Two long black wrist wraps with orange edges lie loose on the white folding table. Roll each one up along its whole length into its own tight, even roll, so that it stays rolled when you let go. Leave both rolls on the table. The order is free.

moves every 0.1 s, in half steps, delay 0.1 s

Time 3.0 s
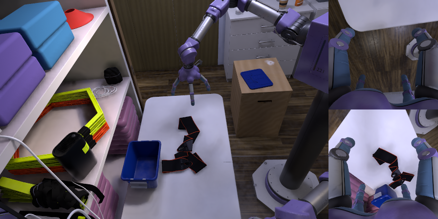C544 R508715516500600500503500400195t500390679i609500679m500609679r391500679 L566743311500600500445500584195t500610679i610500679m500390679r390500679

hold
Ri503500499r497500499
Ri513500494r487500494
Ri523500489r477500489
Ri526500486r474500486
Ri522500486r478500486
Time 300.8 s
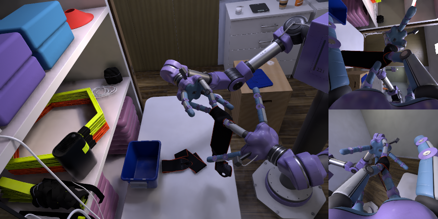C544 R523643400554514417452586483000t500489682i616500677m500507682r384500677 L536649387446514583443422476024t500522679i646500657m500478679r354500658

hold
hold
hold
hold
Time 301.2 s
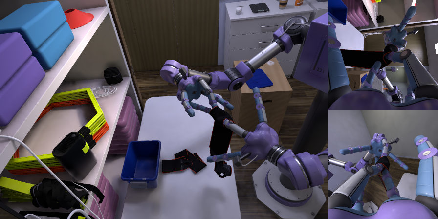C544 R523643400554514417452586483000t500489682i616500677m500507682r384500677 L536649387446514583443422476024t500522679i646500657m500478679r354500658

hold
hold
hold
hold
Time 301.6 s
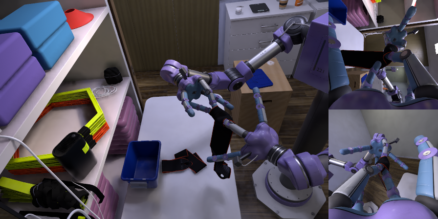C544 R523643400554514417452586483000t500489682i616500677m500507682r384500677 L536649387446514583443422476024t500522679i646500657m500478679r354500658

hold
hold
hold
hold
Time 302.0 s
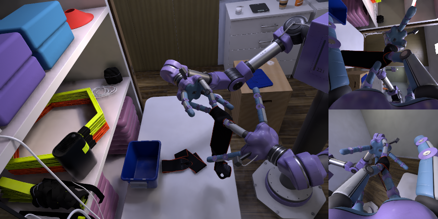C544 R523643400554514417452586483000t500489682i616500677m500507682r384500677 L536649387446514583443422476024t500522679i646500657m500478679r354500658

hold
hold
hold
hold
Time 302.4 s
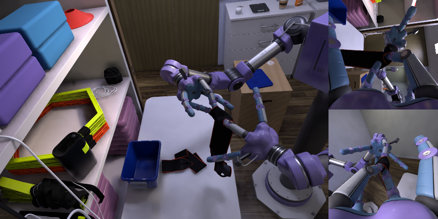C544 R523643400554514417452586483000t500489682i616500677m500507682r384500677 L536649387446514583443422476024t500522679i646500657m500478679r354500658

hold
hold
hold
hold
